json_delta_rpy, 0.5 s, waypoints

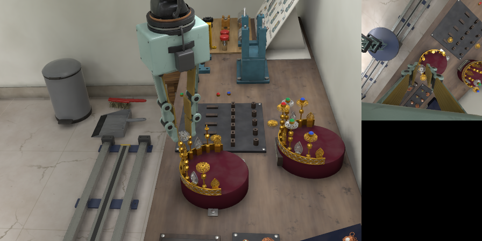R 538 256 198, 0 2 -100, 86 50 1, 28. Camera 657 -476 730, -13 81 -57, 99 11 -8

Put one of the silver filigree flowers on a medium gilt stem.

{"arm": {"position": {"x": 2.7, "y": -15.5, "z": -18.5}, "rotation": {"roll": -1.0, "pitch": -0.1, "yaw": 0.0}, "grip": 0.10}}
